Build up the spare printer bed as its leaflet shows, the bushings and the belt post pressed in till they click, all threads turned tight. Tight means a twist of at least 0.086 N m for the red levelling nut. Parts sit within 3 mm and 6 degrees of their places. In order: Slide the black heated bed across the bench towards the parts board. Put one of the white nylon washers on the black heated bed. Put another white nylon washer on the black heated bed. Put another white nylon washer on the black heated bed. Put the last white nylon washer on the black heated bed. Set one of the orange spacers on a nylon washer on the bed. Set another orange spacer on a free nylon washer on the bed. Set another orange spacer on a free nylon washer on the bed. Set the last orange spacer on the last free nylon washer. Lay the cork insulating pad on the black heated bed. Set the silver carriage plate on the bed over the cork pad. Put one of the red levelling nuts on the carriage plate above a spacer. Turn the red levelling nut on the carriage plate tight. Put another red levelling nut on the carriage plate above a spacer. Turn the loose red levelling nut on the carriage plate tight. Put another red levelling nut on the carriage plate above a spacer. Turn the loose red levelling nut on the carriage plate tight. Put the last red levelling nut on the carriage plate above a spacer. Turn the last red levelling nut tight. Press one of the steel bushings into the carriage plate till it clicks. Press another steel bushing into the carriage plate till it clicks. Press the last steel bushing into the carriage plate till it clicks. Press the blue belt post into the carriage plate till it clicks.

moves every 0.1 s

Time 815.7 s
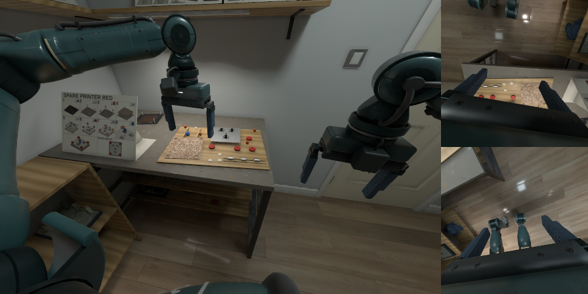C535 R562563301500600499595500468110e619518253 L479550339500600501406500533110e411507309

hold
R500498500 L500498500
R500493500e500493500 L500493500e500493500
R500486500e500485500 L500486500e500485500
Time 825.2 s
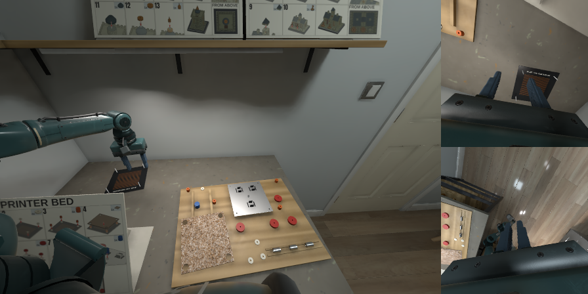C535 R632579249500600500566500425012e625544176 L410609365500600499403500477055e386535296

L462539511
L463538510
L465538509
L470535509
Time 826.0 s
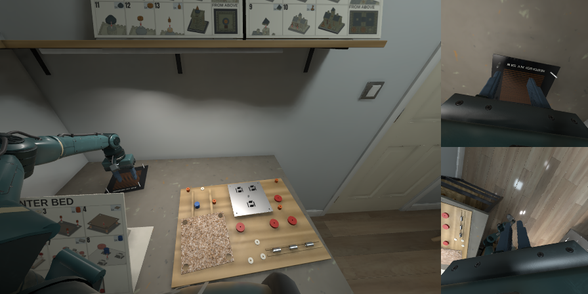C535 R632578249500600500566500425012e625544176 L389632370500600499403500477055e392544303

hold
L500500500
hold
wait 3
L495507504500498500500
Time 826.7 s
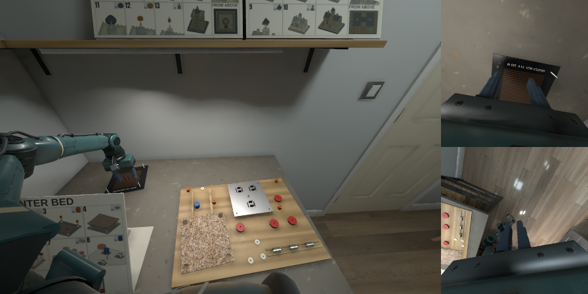C535 R632579249500600500566500425012e625544176 L389632371500600500403500477055e392544303

L489514507500497500500
L488518508
L490519507501498500500
L494519504
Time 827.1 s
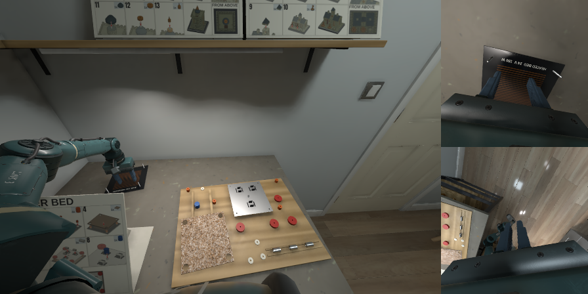C535 R632579249500600500566500425012e625544176 L384640373500600500404500473055e398551307

L498517502
L499514501
L500510500
L500505500
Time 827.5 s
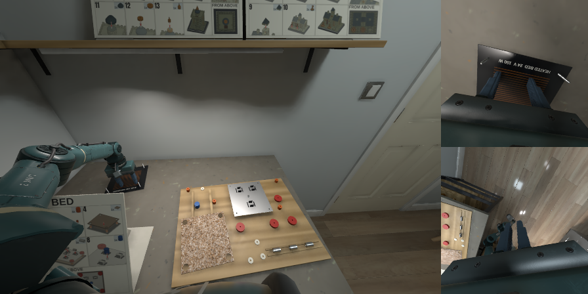C535 R632579249500600500566500425012e625544176 L384645374500600501404501473055e401555309

hold
hold
L509504494499501501500e495491498
L518504488499503501500
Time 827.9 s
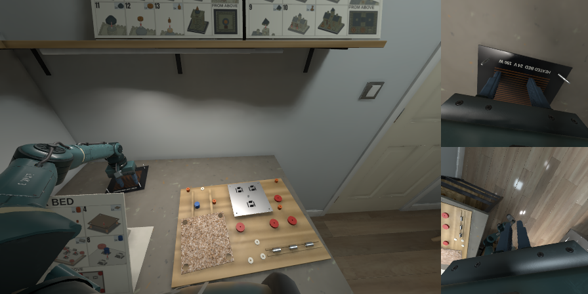C535 R632579249500600500566500425012e625544176 L386645373500600500404500474055e400554309

L523504484499504500500
L522504483499503500500
L524504482499504500500
L524504483499504500500
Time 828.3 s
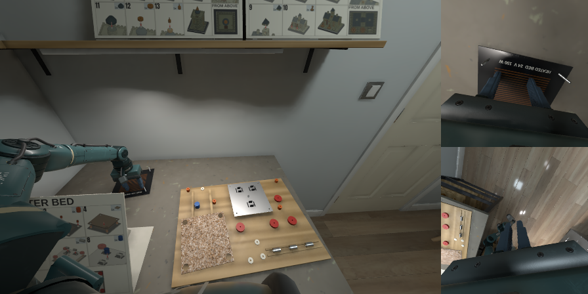C535 R632579249500600500566500425012e625544176 L394645368500600501403500478055e394548305

L523504483499504500500
L522504484499503500500
L523504483499503501500
L523504483499504500500
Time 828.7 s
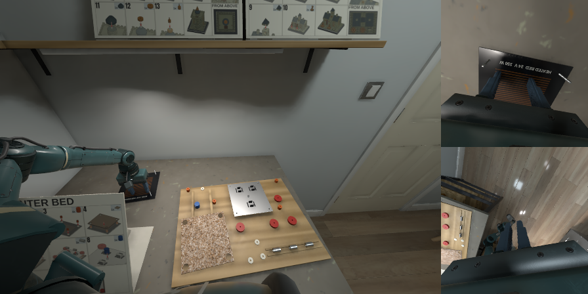C535 R632579249500600500566500425012e625544176 L405645361500600501401500483055e391546302

L523504483499504500500
L523504483499504500500
L523504483499503500500
L522504483499503501500
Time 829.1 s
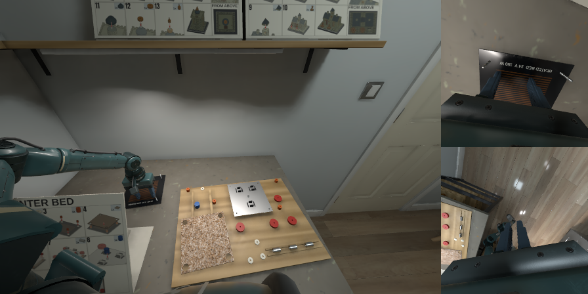C535 R632579249500600500566500425012e625544177 L415645355500600501401500488055e389545300

L522504483499504501500e498504497
L522504483499504500500
L520504485499503500500
L516504487
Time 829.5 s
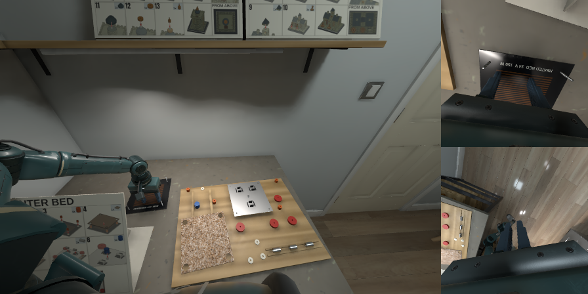C535 R632579249500600500566500425012e625544177 L423645349500600501400500492055e388546299

L509504492499502500500
hold
hold
hold
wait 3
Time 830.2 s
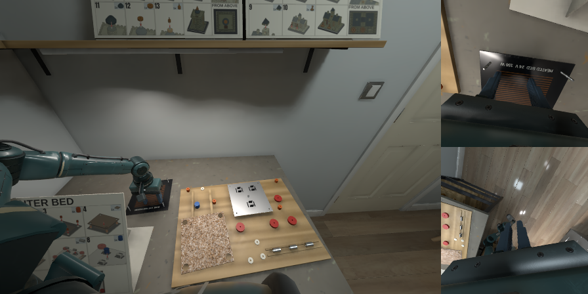C535 R632579249500600500566500425012e625544176 L425645348500600501400500493055e388546299

L500489497
L502475497499501501473
L512465499500504500500
L524468496500508500500
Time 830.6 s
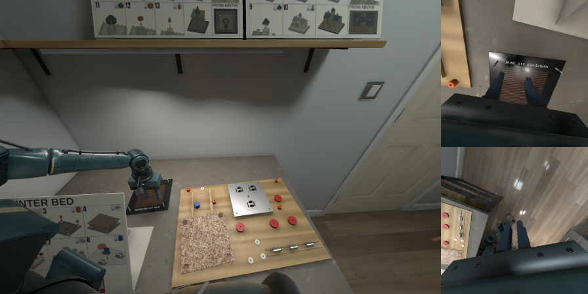C535 R632578249500600500566500425012e625544176 L428634347500600500400500497038e386544296

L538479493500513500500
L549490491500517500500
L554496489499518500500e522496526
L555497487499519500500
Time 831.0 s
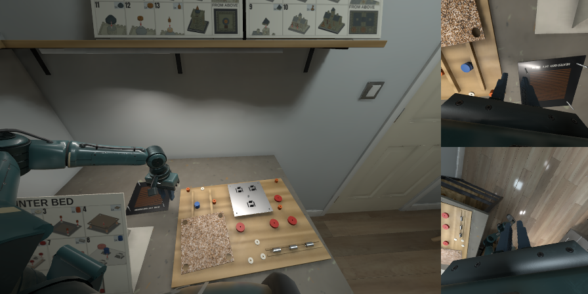C535 R632578249500600500566500425012e625544176 L449630343500600500402500522028e392542303

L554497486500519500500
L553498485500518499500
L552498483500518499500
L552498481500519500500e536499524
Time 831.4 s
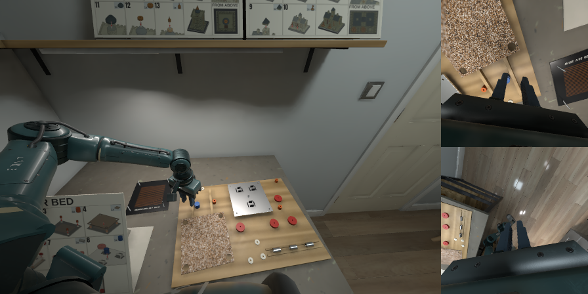C535 R632578249500600500566500425012e625544176 L471629336500600500412500547028e404543313

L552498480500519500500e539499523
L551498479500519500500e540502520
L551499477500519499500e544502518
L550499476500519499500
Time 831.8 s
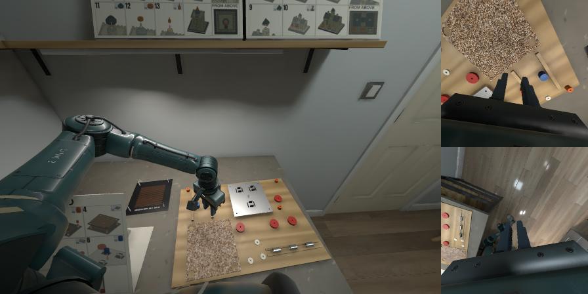C535 R632579249500600500566500425012e625544176 L493628327500600500429500570028e422543323

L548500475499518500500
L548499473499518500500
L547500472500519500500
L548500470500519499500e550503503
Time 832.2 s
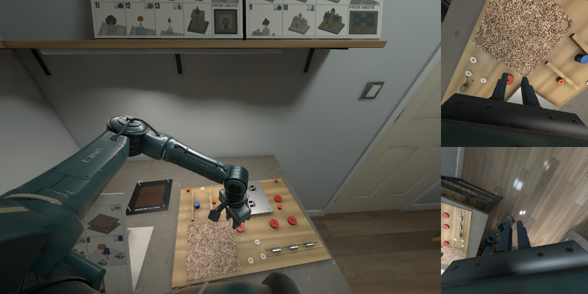C535 R632579249500600500566499425012e625544176 L511628317499600500448500585028e442545327

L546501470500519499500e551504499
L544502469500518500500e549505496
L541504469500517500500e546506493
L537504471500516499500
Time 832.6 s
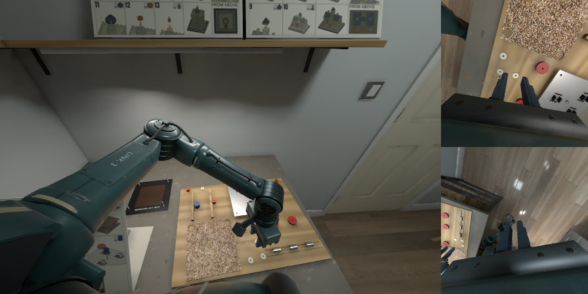C535 R632578249500600500566500425012e625544176 L532629302499600500475500597028e464547325

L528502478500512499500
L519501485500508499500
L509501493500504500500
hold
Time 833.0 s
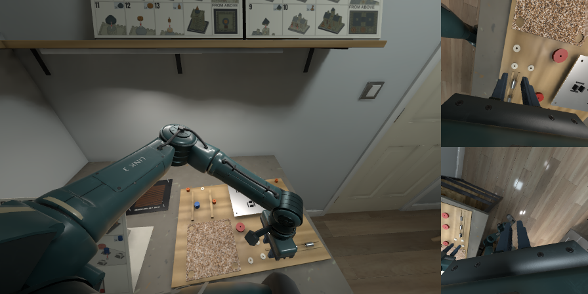C535 R632579249500600500566500425012e625544176 L539630297499600500485500599028e473549323

L500500500
hold
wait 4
L496514499
L493527498
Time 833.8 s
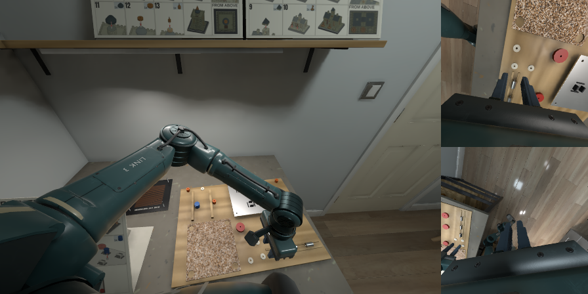C535 R632579249500600500566500425012e625544176 L538632297500600500485500599028e473550323

L494531498
L497527499500500499500
L499520499
L500513500
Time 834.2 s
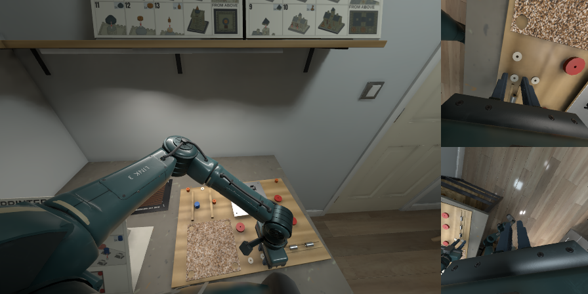C535 R632579249500600500566500425012e625544176 L537643296500600500485500599028e473557321

L500506500
hold
L500505500
hold
